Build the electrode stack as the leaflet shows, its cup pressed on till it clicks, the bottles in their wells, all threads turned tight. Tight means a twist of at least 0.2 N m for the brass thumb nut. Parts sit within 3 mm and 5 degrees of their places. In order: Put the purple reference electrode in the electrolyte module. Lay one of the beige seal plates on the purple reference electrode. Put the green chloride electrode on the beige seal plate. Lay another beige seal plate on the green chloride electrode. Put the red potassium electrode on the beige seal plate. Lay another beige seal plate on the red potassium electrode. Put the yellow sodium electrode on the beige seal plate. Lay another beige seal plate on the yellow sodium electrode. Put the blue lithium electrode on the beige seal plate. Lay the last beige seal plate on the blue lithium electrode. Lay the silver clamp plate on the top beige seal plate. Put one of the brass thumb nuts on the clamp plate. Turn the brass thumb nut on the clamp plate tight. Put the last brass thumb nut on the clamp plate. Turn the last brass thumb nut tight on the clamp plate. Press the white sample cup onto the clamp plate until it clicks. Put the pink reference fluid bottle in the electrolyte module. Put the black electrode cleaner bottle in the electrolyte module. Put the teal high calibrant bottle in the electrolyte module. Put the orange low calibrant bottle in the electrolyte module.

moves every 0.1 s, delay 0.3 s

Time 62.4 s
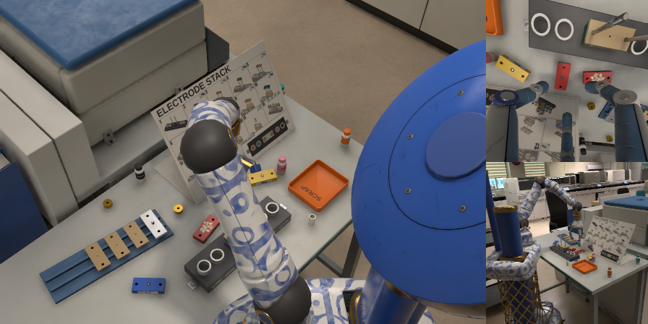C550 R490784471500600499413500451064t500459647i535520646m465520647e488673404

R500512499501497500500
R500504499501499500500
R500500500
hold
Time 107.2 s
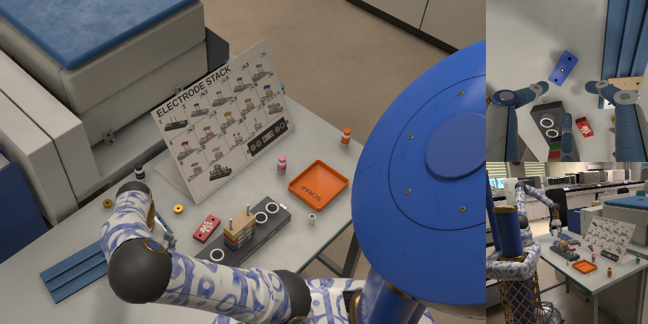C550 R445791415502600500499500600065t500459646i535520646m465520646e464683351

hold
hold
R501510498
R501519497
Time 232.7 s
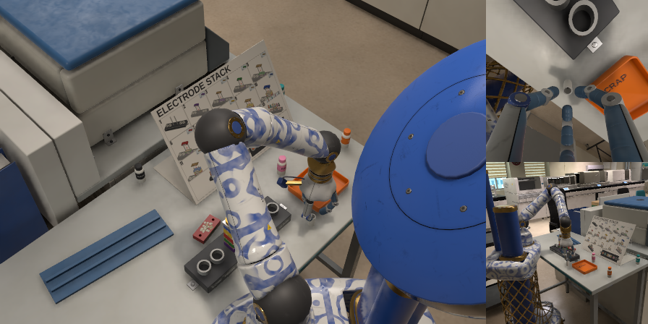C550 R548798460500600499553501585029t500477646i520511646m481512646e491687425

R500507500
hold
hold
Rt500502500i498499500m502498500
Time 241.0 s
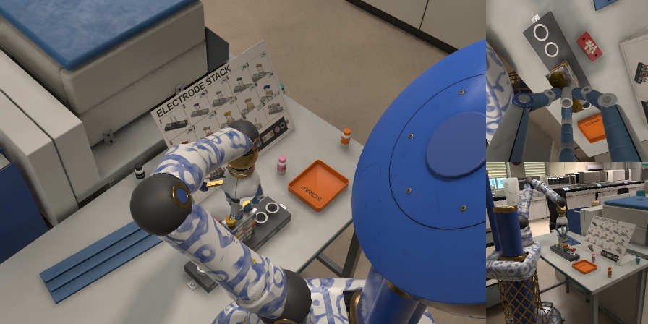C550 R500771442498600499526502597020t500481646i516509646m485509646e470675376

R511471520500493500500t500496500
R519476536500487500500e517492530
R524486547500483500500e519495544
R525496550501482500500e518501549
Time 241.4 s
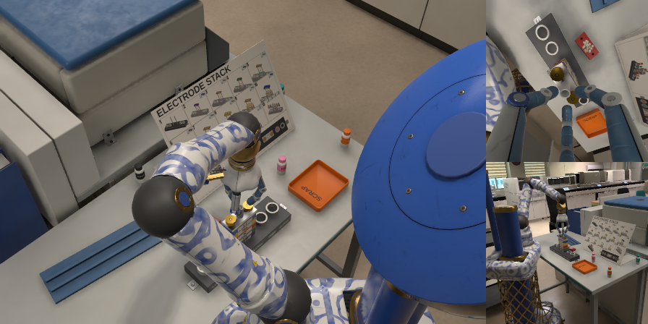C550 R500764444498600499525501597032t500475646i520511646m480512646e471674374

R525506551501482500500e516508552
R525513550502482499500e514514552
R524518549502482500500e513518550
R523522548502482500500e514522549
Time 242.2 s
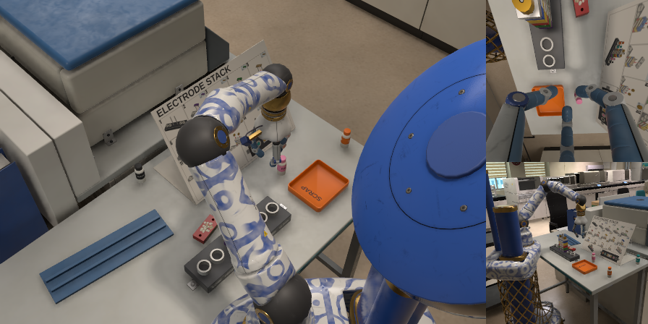C550 R520768484499600499475501597033t500475646i521512646m479513647e484680413

R514529529502488499500
R508524517501493500500
R503514507
hold
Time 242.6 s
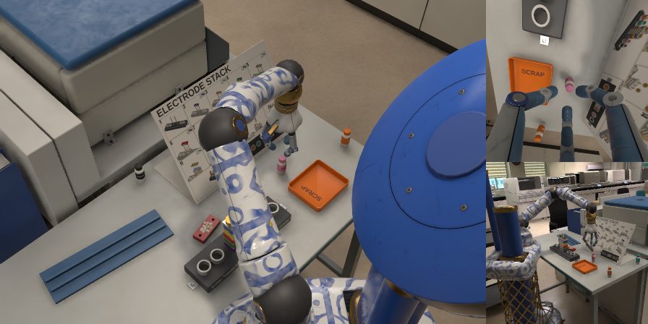C550 R529780501500600499452501588033t500475646i521512646m479513647e492693431

hold
R499500500
R500502501
R498509501
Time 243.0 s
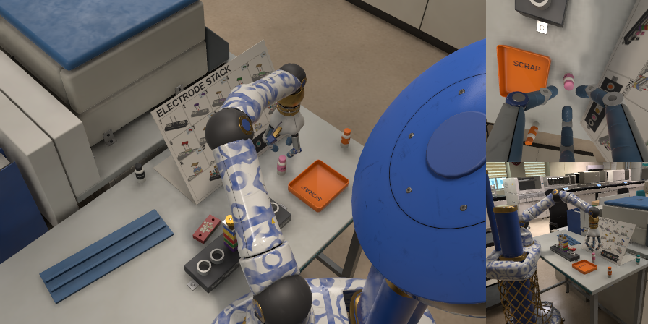C550 R530785504500600499449500586033t500475646i521512646m479513647e495697435

R497516500501500500500
R497521500
R498521500
R500517500
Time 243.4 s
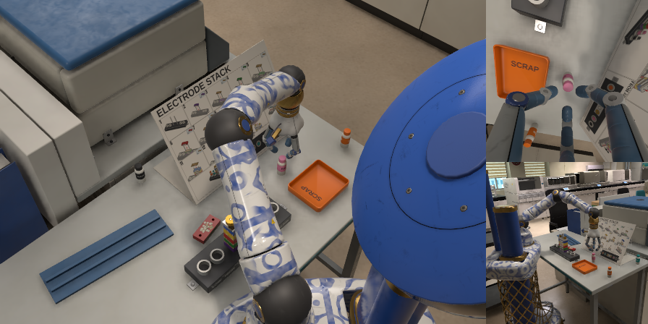C550 R529787504500600500449500586033t500475646i521512646m479513647e495698436

R500512500
R500506499
hold
hold
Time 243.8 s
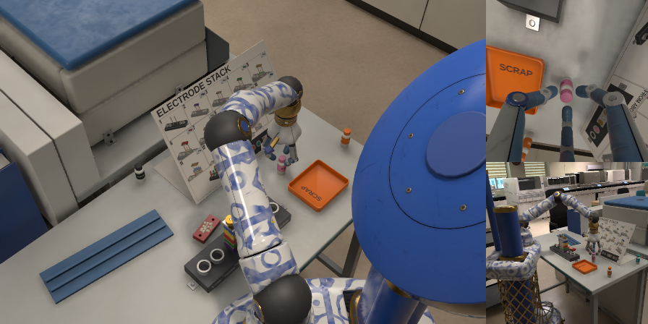C550 R529795504500600500449500586033t500475646i521512646m479513647e494701437

Rt500502500i498499500m502498500
Rt500504500i496498500m504497500
Rt500504500m504497500
Rt500504500i496498500m505498500
Rt500504500i496498500m505498500
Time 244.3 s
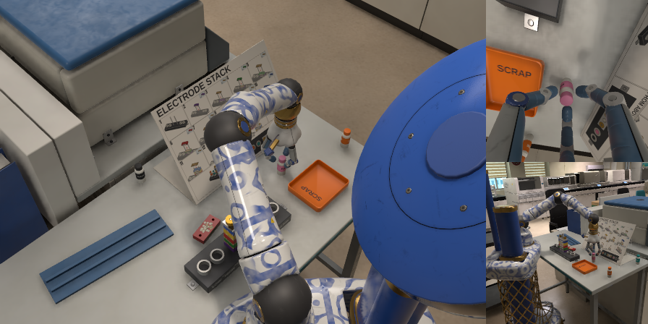C550 R529796504500600501449499586033t500475646i521512646m479512647e494702438

Rt500504500i496498500m505498500
Rt500504500i496498500m505497500
Rt500499500i496498500m500499500
Rt500502499i497498498m504497497
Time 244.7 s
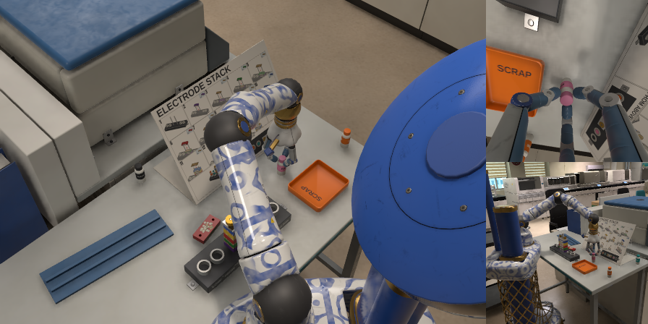C550 R529796504500600501449499586021t500481646i516509646m484509647e494702438

Rt500506497i493496496m509495495
Rt500508496i492496495m511495494
Rt500506498i494497497m508496497
hold
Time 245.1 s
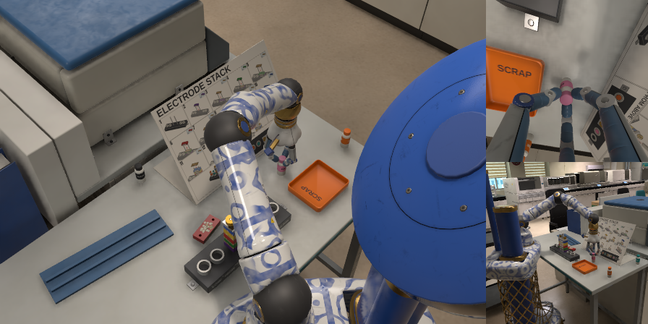C550 R529796504500600501449499586018t500481647i514508647m486508647e494702438

Rt500505498
Rm507495496
R500498500e497502500
R500487500500502500500
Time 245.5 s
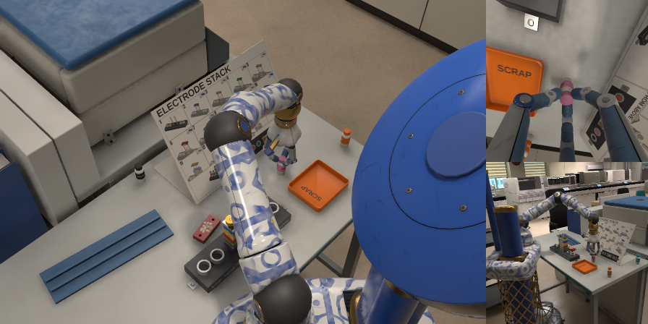C550 R529796504500600501449499586016t500483646i514508646m487508647e494702438

R499476499500505500500
R499469496500517500500
R498468492500529500500
R496469488500535500500t500507497i492496496m508495495
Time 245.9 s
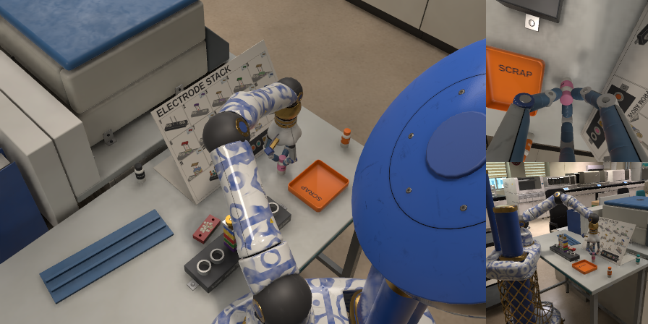C550 R529794504500600500450500587016t500483646i514508646m487508647e494701437

R495472484499536500500i491495496m509494495e485489485
R494475479499537500500t500508496i490495495m510494494e483490484
R493478476500537500500m510494495e482489481
R493482473500537500500e482489479
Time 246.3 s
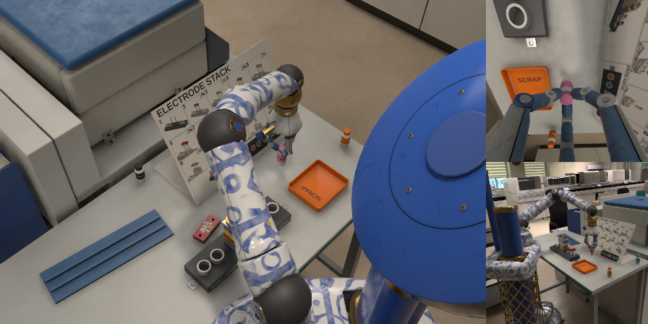C550 R528781501500600501483499599016t500483646i514508646m487508646e491695432

R492486471499536500500e482491479
R491489470499536500500e481493478
R491491469499537500500e480495478
R491492468499537500500e479497478
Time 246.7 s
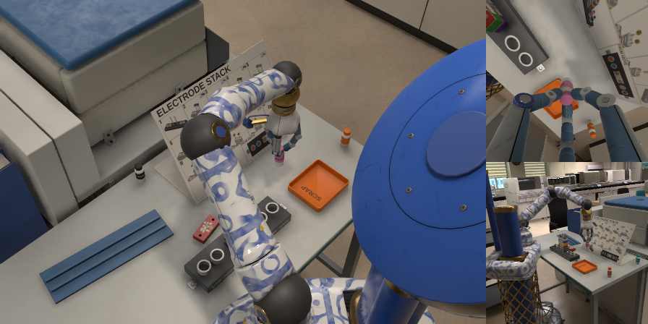C550 R525772491500600501536499593016t500483646i514508646m487508646e483690424

R491495468499536500500e479500478
R491500468499536500500e478504479
R491504468499537500500e477507481
R490509469499537500500e476510482
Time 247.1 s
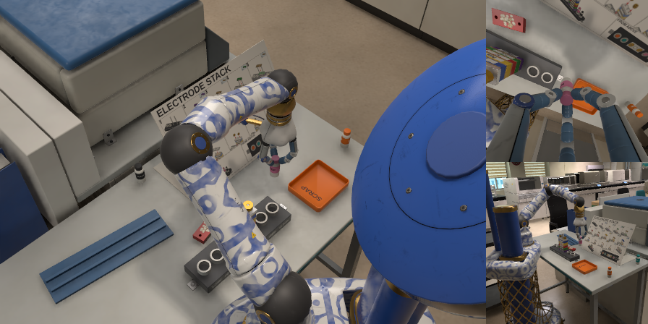C550 R522768478500600501578499562016t500483646i514508646m487508646e475688414

R491513471499536500500e477514485
R492517474499536500500
R493520478499534500500
R495522485500523500500
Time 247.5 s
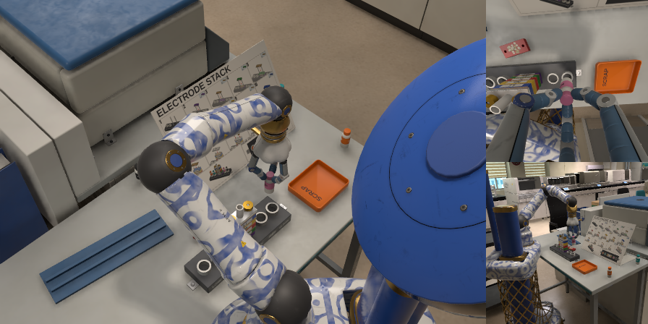C550 R518769465500600501599500514016t500483646i514508646m487508646e466690405

R498520492500511500500
R499512496
hold
Ri491494495m510493495
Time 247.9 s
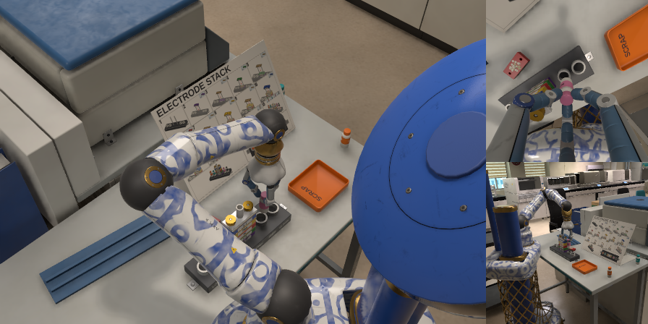C550 R515777456500600501595500469016t500483646i514508646m487508646e458696401

hold
R500500501
R499502501
R498504502
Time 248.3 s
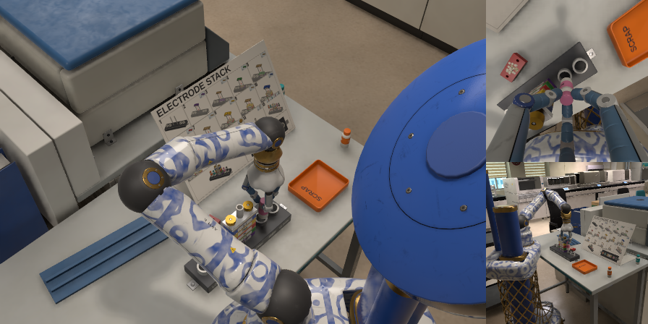C550 R515781455500600501594500466016t500483646i514508646m487508646e457697401

R498504502
R498504502
R498504501
R498505501e497506502
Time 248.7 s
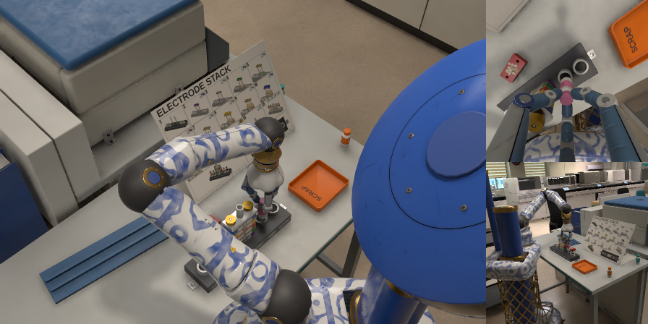C550 R514782455500600500594500466016t500483646i514507646m487508647e457698402

R499505501
R499505501
R500504500
R500503500
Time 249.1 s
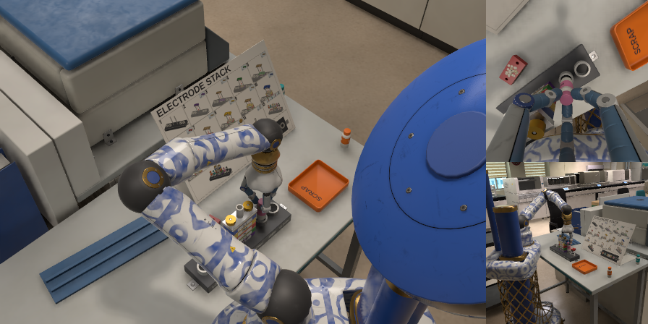C550 R514783456500600500594500466016t500483646i514507646m487508646e457699402

R500504500
R500504500
R500505500
R500505500
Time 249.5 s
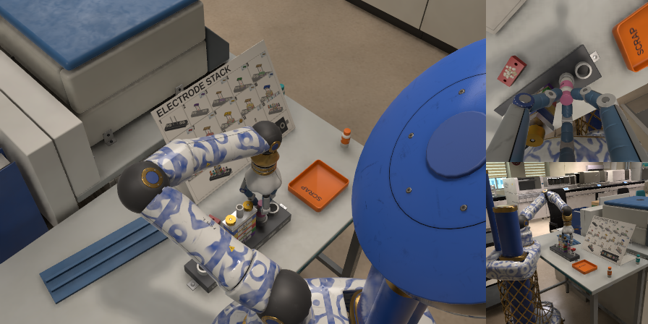C550 R513785456500600500594500466016t500483646i514507646m487508647e456700403

R500505500
R501505500t500506498i493496496m507494496
Rt500502499i498499499m502498499
R500501500t500499500i501500500m500501500
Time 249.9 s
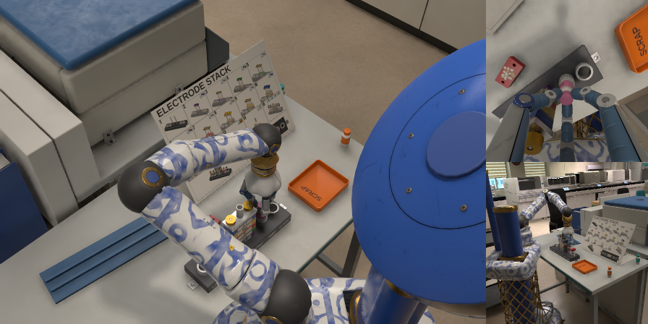C550 R513788456500600500594500466016t500483646i514507646m487508647e456701404

Ri501501500m499501500
Rt500498500i501501500m499501500
Rt500498500i502501500m498501500
Rt500496500i504502500m495503500
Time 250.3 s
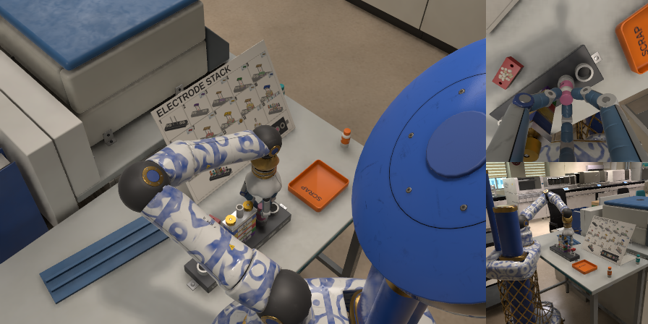C550 R514789456500600500594500466018t500482646i515508646m486508647e456701404

Ri504503500m494503500
hold
hold
hold
hold
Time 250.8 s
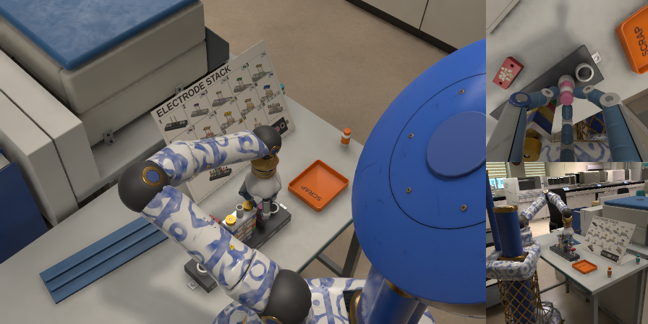C550 R513789456500600500594500466027t500478646i519510646m482511647e456701404

R500487500t500498500i502501500m499501499
R500472500500499500500
R499459503500489500500m499500500e505483487
R497452508500478500500e509479487
R493451517500472500500
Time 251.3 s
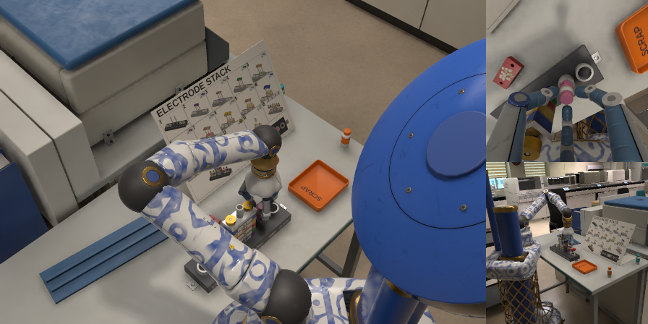C550 R513787456500600501594501466031t500477646i520512646m479512647e457701404

R489455524499470500500
R481466532499469499500
R471478536500469500500e509495508
R461492533500469500500
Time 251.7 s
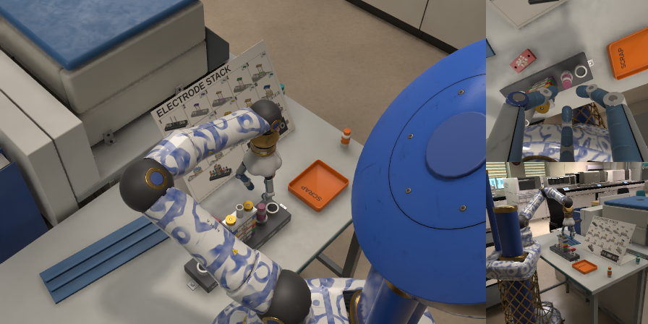C550 R512768460500600501600501491034t500475646i522512646m478512647e460692398

R454502525500469500500
R449508514501469501500
R447510504501469501500e491502489
R447511497500469501500e489503485
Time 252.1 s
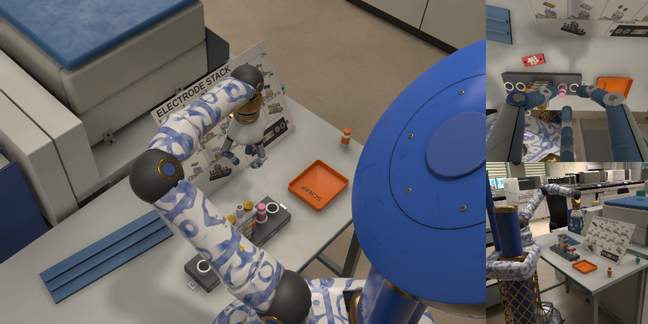C550 R501759473500600500594500535034t500475646i522512646m478512647e464689401

R447512493500470500500e490503484
R448513490500470500500e492502483
R448512488500470501500e492502484
R449512489500469501500e492503487
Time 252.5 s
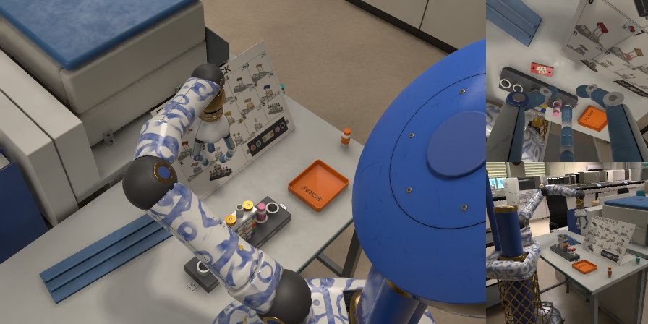C550 R479762476500600500570500572034t500475646i522512646m478512647e461690397

R449513490500469501500e492505490
R449514491500470501500e492508494
R448514495500470501500
R451515505500470500500
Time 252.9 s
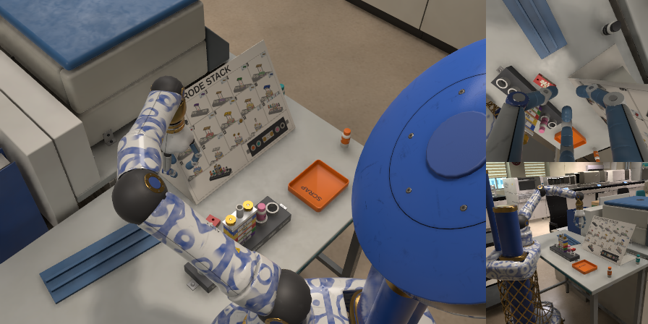C550 R457768471501600500532500595034t500475646i522512646m478512647e457692391

R455516517500470500500
R467516533500470501500
R481514545500470502500
R494513551500470502500e513532554
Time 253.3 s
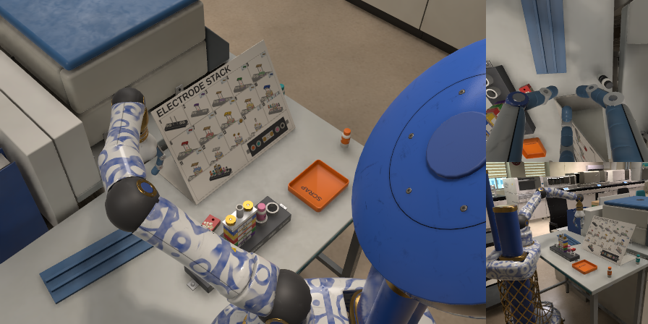C550 R436774469501600500488500599034t500475646i522512646m478512647e454697391

R501513550500472501500e518535553
R505514539500481501500
R506514525501491501500
R504509513
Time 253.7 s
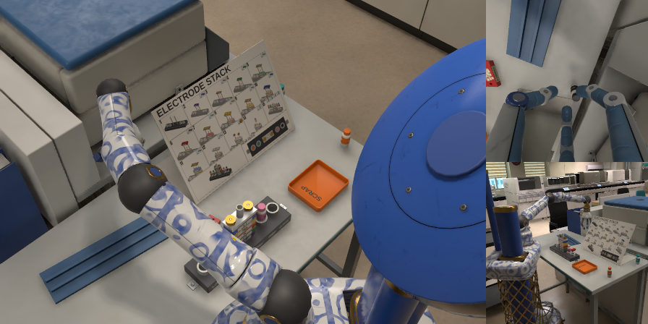C550 R426780485501600500447501585034t500475646i522512646m478512647e456709410

hold
hold
R500499500500500501500
hold
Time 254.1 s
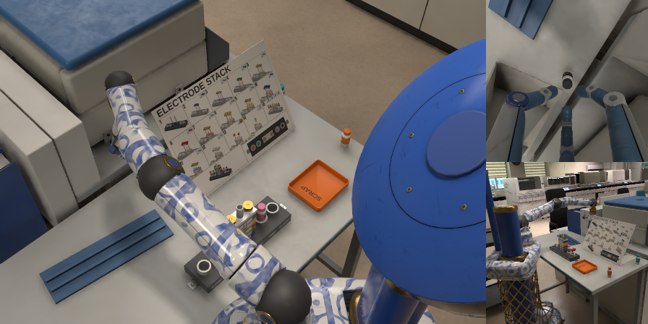C550 R427785496501600500432501574034t500475646i522512646m478512647e461718423

R500501500
R499508497
R498516495
R498520496
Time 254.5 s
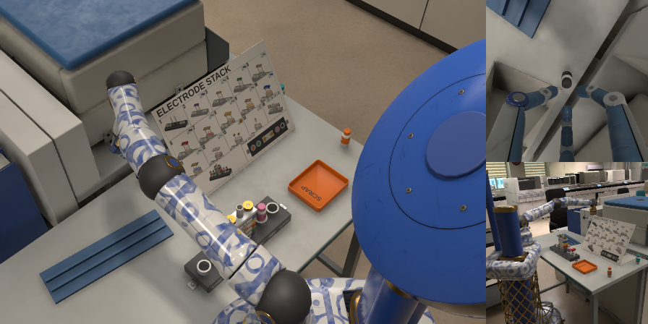C550 R427785497500600500432500574034t500475646i522512646m478512647e461718423

R500521498
R500518499
R500513499
R500506500
